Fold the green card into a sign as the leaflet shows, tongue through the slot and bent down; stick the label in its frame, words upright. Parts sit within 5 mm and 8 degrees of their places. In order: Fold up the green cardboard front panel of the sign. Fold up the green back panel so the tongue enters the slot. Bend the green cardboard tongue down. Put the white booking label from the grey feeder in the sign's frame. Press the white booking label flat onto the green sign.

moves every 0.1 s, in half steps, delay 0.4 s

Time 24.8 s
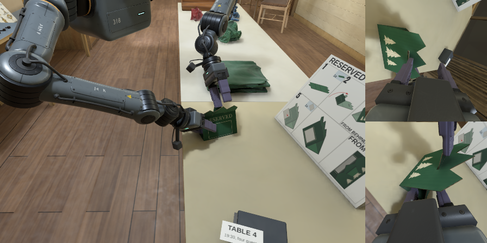C539 R528638412570561536571443460045e419559357 L537612415527567431524426438066e555529522

L502520496
L502516496
R497512499501502502500 L501514497
R499506498505506504500 L501506497
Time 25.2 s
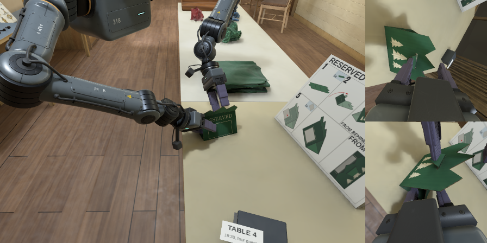C539 R528638412570561536571443459045e419560357 L537619416527567431524426437066e555533521

R494498494509510506500
R472496487507508507500e477486494
R449494473502506503500e451480491
R448486446493510497500e435478492
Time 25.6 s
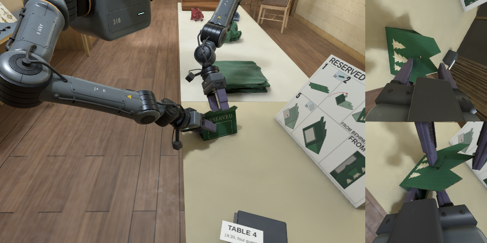C539 R528638412570561537571443458045e419560357 L537621415527567431524426437067e555535520

R459482422485514495500
R481474405477518494500
R497468397471522492500
R504466392471526492500
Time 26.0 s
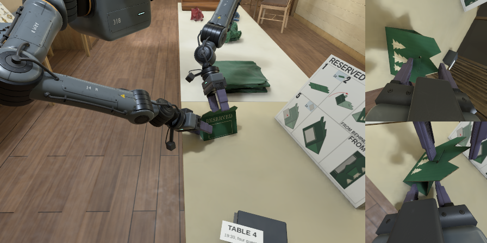C539 R521637407571562534570447452046e409556356 L537621415527567431524426437067e555535520

R503468391473526491500
R501468392473526491500
R502466394471526492500e486486500
R501466392471524492500e493488500
